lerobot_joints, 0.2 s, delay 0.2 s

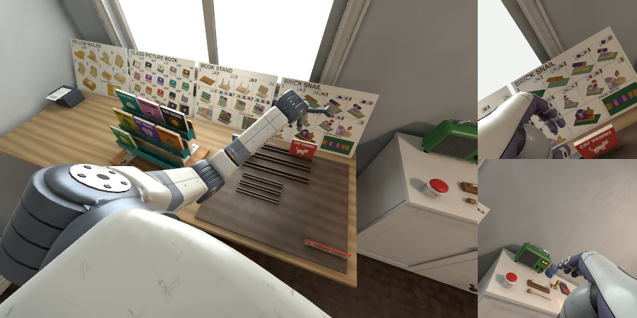R joints -29 65 30 130 36 -43 38, 501 -405 380, 53 0 -85, 85 0 53, 96, tips 15 -12 123, 21 106 124, 4 106 125, -13 107 122, -28 104 102. L joints 35 13 -20 88 3 -73 40, 697 185 249, 22 -12 -97, -94 -30 -18, 25, tips 15 -27 124, 24 -67 125, 6 -67 125, -10 -40 66, -21 -39 60. Torso joints 810. Base. Head 37 52. Camera 110 45 754, 49 36 -79, 60 -80 0
{"right_j1.pos": -28.8, "right_j2.pos": 64.5, "right_j3.pos": 30.5, "right_j4.pos": 130.2, "right_j5.pos": 35.8, "right_j6.pos": -42.6, "right_j7.pos": 37.9, "right_grip.pos": 100, "right_thumb_x.pos": 15.0, "right_thumb_y.pos": -12.1, "right_thumb_z.pos": 123.0, "right_index_x.pos": 21.1, "right_index_y.pos": 105.7, "right_index_z.pos": 124.2, "right_middle_x.pos": 4.0, "right_middle_y.pos": 106.4, "right_middle_z.pos": 125.3, "right_ring_x.pos": -12.5, "right_ring_y.pos": 106.8, "right_ring_z.pos": 121.6, "right_little_x.pos": -28.1, "right_little_y.pos": 104.4, "right_little_z.pos": 102.2, "left_j1.pos": 34.9, "left_j2.pos": 12.7, "left_j3.pos": -20.1, "left_j4.pos": 88.5, "left_j5.pos": 2.6, "left_j6.pos": -73.4, "left_j7.pos": 40.1, "left_grip.pos": 26, "left_thumb_x.pos": 14.5, "left_thumb_y.pos": -26.9, "left_thumb_z.pos": 123.9, "left_index_x.pos": 23.5, "left_index_y.pos": -66.7, "left_index_z.pos": 125.4, "left_middle_x.pos": 6.3, "left_middle_y.pos": -66.7, "left_middle_z.pos": 124.8, "left_ring_x.pos": -10.0, "left_ring_y.pos": -40.2, "left_ring_z.pos": 65.7, "left_little_x.pos": -21.2, "left_little_y.pos": -39.4, "left_little_z.pos": 59.6, "t1.pos": 809.5, "forward.pos": 0.0, "left.pos": 0.0, "turn_left.pos": 0.0, "pan.pos": 36.5, "tilt.pos": 52.4}

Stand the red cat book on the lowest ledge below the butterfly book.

{"right_j1.pos": -28.9, "right_j2.pos": 64.5, "right_j3.pos": 30.7, "right_j4.pos": 130.3, "right_j5.pos": 36.0, "right_j6.pos": -42.6, "right_j7.pos": 37.8, "right_grip.pos": 100, "right_thumb_x.pos": 14.9, "right_thumb_y.pos": -12.0, "right_thumb_z.pos": 123.1, "right_index_x.pos": 21.1, "right_index_y.pos": 105.6, "right_index_z.pos": 124.2, "right_middle_x.pos": 3.9, "right_middle_y.pos": 106.3, "right_middle_z.pos": 125.3, "right_ring_x.pos": -12.6, "right_ring_y.pos": 106.7, "right_ring_z.pos": 121.6, "right_little_x.pos": -28.1, "right_little_y.pos": 104.4, "right_little_z.pos": 102.2, "left_j1.pos": 40.8, "left_j2.pos": 10.4, "left_j3.pos": -29.5, "left_j4.pos": 65.6, "left_j5.pos": 1.2, "left_j6.pos": -55.9, "left_j7.pos": 49.5, "left_grip.pos": 26, "left_thumb_x.pos": 14.6, "left_thumb_y.pos": -26.8, "left_thumb_z.pos": 123.9, "left_index_x.pos": 23.5, "left_index_y.pos": -66.8, "left_index_z.pos": 125.4, "left_middle_x.pos": 6.3, "left_middle_y.pos": -66.7, "left_middle_z.pos": 124.8, "left_ring_x.pos": -10.1, "left_ring_y.pos": -40.8, "left_ring_z.pos": 65.2, "left_little_x.pos": -20.8, "left_little_y.pos": -39.4, "left_little_z.pos": 59.0, "t1.pos": 808.8, "forward.pos": 0.1, "left.pos": 0.0, "turn_left.pos": 0.0, "pan.pos": 36.5, "tilt.pos": 52.4}
